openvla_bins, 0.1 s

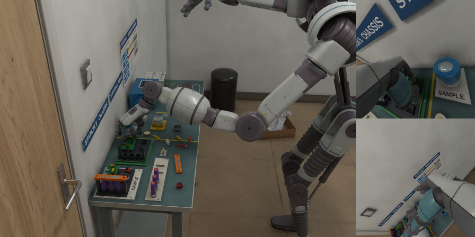R 74 -464 1583, -53 79 -30, -62 -11 78, 119, tips 21 -14 152, 30 130 154, 6 130 155. L -214 88 1718, 1 85 52, 86 -27 43, 2, tips 24 -42 133, 27 -76 135, 8 -54 93. Base. Camera 1807, -1 -85 -52

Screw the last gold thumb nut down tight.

128 128 128 128 128 128 255 128 128 128 128 128 128 128 128 128 128 128 128 127 163 149 0 128 128 128 128 128 128 128 128 127 128 128 128
